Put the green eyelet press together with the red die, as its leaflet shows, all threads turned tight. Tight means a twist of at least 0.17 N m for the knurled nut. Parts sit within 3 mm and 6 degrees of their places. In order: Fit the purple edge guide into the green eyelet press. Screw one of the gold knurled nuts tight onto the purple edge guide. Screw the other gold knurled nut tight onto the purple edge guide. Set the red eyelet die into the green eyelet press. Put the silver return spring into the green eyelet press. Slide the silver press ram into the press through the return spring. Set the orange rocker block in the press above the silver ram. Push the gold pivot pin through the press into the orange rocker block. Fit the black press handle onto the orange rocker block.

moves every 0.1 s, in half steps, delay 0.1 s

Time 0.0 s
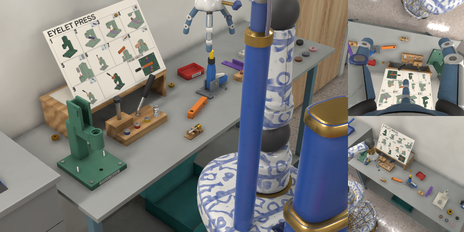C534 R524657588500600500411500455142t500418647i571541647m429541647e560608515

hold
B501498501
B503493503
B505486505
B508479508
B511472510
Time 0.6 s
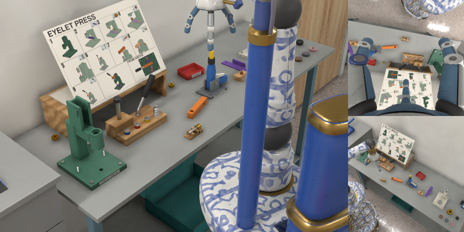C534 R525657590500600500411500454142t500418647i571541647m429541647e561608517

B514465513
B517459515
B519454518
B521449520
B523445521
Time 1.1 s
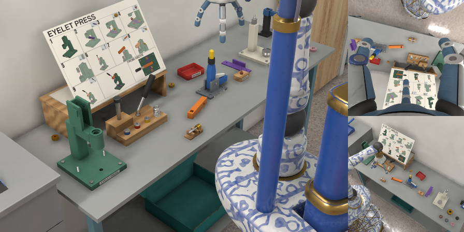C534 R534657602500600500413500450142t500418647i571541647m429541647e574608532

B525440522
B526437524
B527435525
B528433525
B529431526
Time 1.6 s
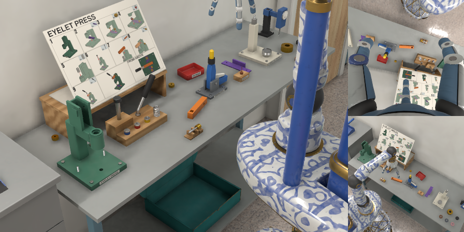C534 R548657628500600500418500442142t500418647i571541647m429541647e593608559

B529430526
B529430526
B528432526
B528434526
B526437524
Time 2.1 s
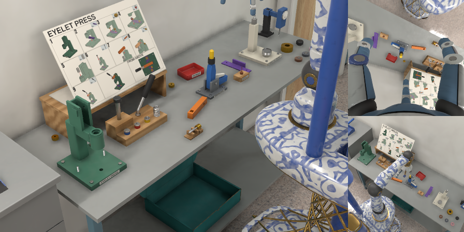C534 R560657653500600500423500436142t500418647i571541647m429541647e612608591

B525440522
B523443521
B521448520
B519452518
B517458516
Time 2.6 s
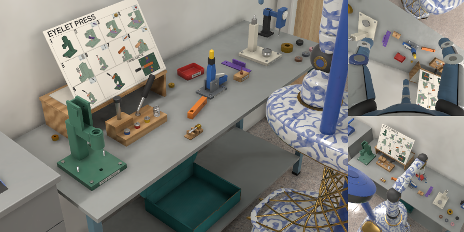C534 R570657680500600500429500429142t500418647i571541647m429541647e626608620

B515465513
B512471511
B509478509
B506484506
B503491503
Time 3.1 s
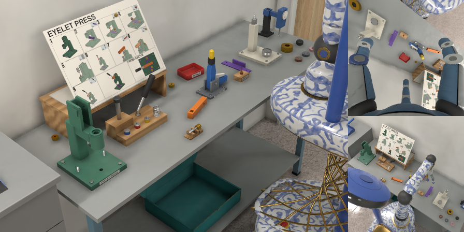C534 R573657692500600500432500426142t500418647i571541647m429541647e632608637

hold
hold
hold
hold
hold
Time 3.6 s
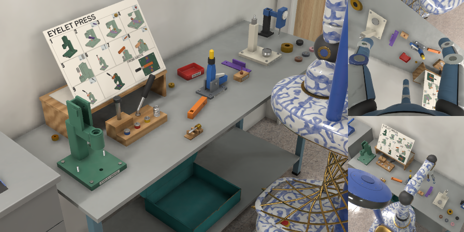C534 R574657694500600500433500426142t500418647i571541647m429541647e633608639

hold
R499506504499506498500t500503500i498499500m502499500
R497516510499516496500t500508500i493496500m507496500
R491532518496530495500t500512500i490494500m510494500
R488546525495544493500t500511500i491495500m509495500
R487558534495556491500t500508500i491495500m509495500
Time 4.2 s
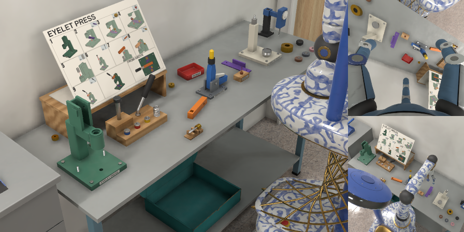C534 R573660696502600499425501434132t500426647i564537647m436537647e631608641

R484566539496564489500t500506500i491495500m509495500
R484568539495566487500t500505500i491495500m509495500
R482568538497566486500t500505500i491495500m509495500
R482568538498566484500t500506500i491495500m509495500
R484568539500566483500t500507500i491494500m509494500
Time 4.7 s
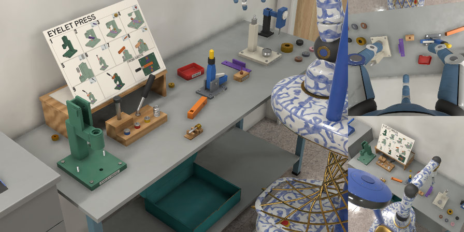C534 R570675704510599492403508478106t500437647i552530647m448530647e619611651

R484570539502566482500t500508500i491494500m509494500
R484568539502564482500t500508500i490494500m510494500
R484568538503564480500t500508500i490494500m510494500
R482570540505566479500t500508500i489494500m511494500
R482568540507564478500t500509500i489494500m511494500
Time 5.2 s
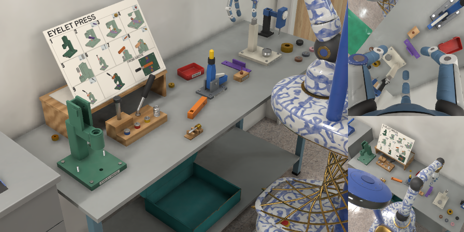C534 R566694714519597483410524536078t500448647i538522647m462522647e604619664

R484568539507564478500t500512499i488494499m512494499
R484570539508564476500t500512499i488494499m512494499
R484568539510562475500t500513500i495497500m505497500
R484568538512562475500t500512500i496497500m504497500
R484570538512560475500t500511500i497498500m503498500
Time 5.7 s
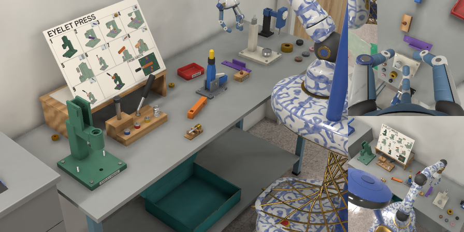C534 R561714725528593475457536583040t500466646i521513646m479513647e589634676

R484570539512558473500t500501499i496498499m504498499
R484570539513558472500t500503498i491495497m509495497
R486570532513550476500t500504500i499500500m501500500
R492568524510538481500t500504500i498498499m502499499
R495562515507524489500t500506498i494497497m506497497
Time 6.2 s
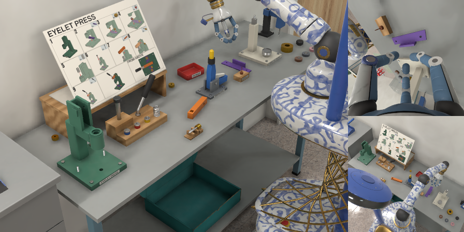C534 R557732734536588468513529595023t500475645i515509645m485509645e579658688

R496550508504512494500t500501501i503501501m497501501
R497532503t500501500i500500501m500499500
R499518503t500503500i497498499m503498499
R500506500500500500500t500500501i503502501m497502501
Rm496503502
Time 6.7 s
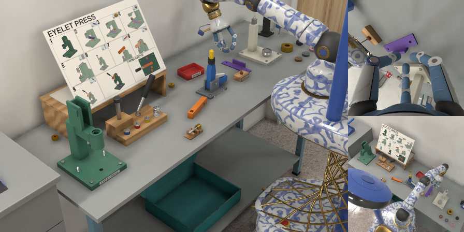C534 R556743737537587467526525593020t500480645i514508645m486508645e577668692

R500500500
hold
hold
hold
R509508495t500505500i496498500m504497500
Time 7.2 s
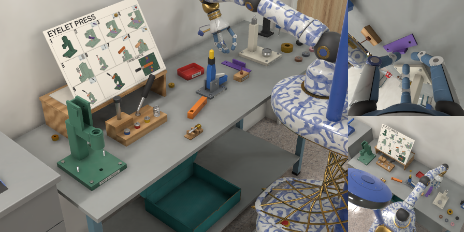C534 R556744737537587466526525593026t500479647i518510646m482511647e577668692

R515520488
R522534484500502500500t500506500i496498500m505497500
R525542481t500505500i496498500m505497500
R522536484t500505500i496498500m505498500
R513524489t500505500i496498500m505497500
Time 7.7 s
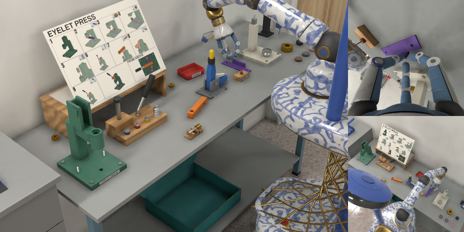C534 R561751733537586466527525593013t500486647i513508646m487507647e577665690

R505512496t500501500i496497500m505497500
Ri496497500m501499499
Ri496497500
Rt500500499i496498500m500500499
Rt500502499i499500499m502499499
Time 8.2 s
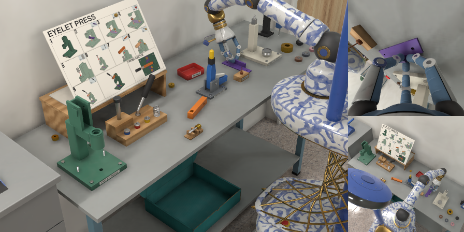C534 R562754732537586466527525593007t500487647i508505647m489506647e576664690

Rt500506497i495497496m508495496
Rt500510496i491494494m513492493
Rt500512494i488493492m515491491
hold
Ri489494493
Rm513491492
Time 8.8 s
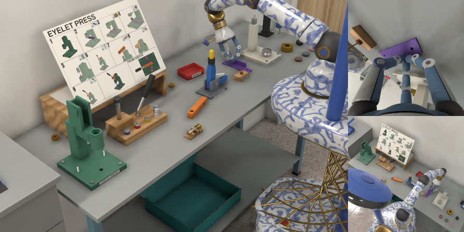C534 R562754732537587466527525593003t500489646i506503645m491506646e576664690

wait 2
R500492500
R501482497e497490491
R508464493503506501500
R519446487503512503500i490494494m513490492
R540430475506522504500
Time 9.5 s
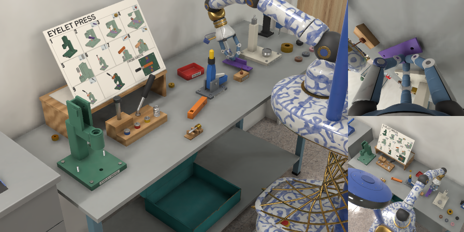C534 R563750731536587466528524593003t500489646i506503645m491506646e576661688

R559422462510534503500
R576422450511546502500
R588428444510552505500
R595432439508558506500i490495494m512489491
R597436438506560504500
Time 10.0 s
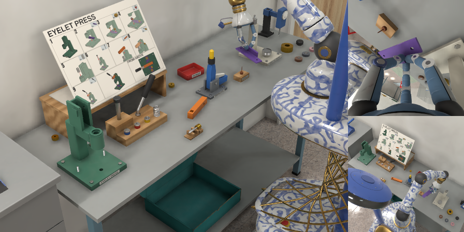C534 R578731721521591465556518581002t500489646i506503645m491506647e588634676

R599436438503560503500
R597438438501560504500
R588444444498554505500
R576452452495546504500
R556464466496534501500
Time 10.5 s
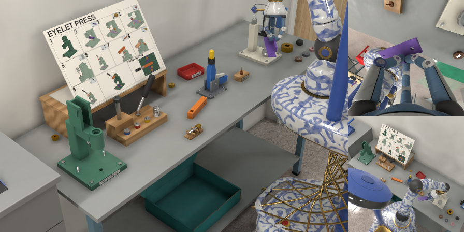C534 R602715706496593464588520543002t500489646i506503645m491505646e613614659

R534478477496522499500
R516490490497510499500
hold
hold
hold
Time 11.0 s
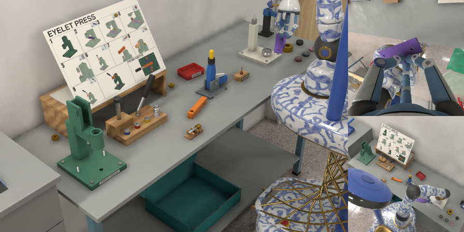C534 R610710700489593464594522526002t500489646i506503645m491505646e623611653

hold
B500502500
B500505500
Rm512488491 B500509500
B500512500
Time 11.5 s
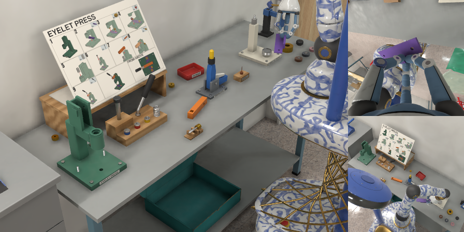C534 R610710700489592463594521526002t500489646i506503645m491505646e622611652

B500516500
B500519500
Ri491495495 B500523500
B500526500
B500530500
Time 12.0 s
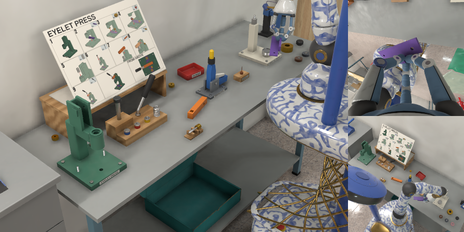C534 R604710693489592463594521526002t500489646i506503645m491505646e616611646

B500533500
B500536501
B500538501
B500541500
B500544500
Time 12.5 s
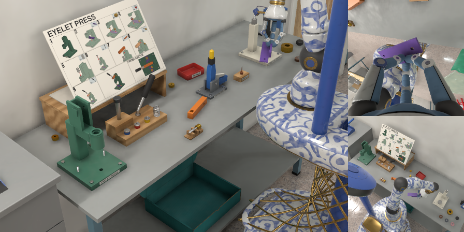C534 R592710680489592463594521526002t500489646i506503645m491505646e604611633

B500547500
Rt499511494i492496495 B500549500
B500550500
B500552501
B500554501
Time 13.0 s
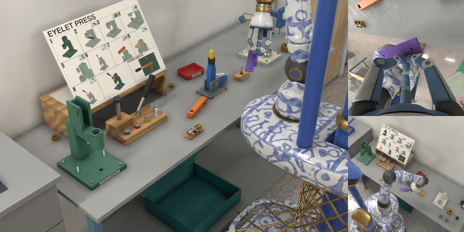C534 R575710662489592463594521526002t500489646i506503645m491505646e588611615

B500557500
B500557500
B500558500
B501559500
B501560500
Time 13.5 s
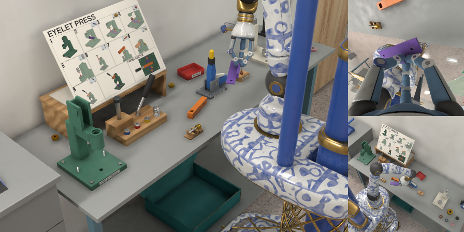C534 R555710640489592463594521526002t500489646i506503645m491505646e568611593

Rt499512494i493496496m512487490 B500560501
B499561501
B500561501
Rt499510495i496498498m510489492 B500560500
Rt499508496i498499499m509491494 B500559500
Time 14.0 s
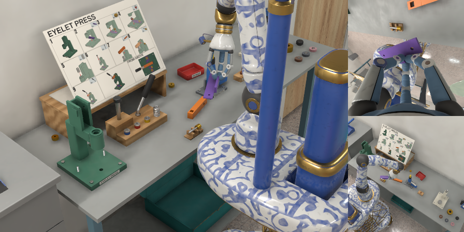C534 R534710616489592463594521527002t500489646i506503645m491505646e546611569

Rt499509496 B500559500
Rt499509495m510490493 B500558500
Rt499510495 B500556500
B500555501
B500554501
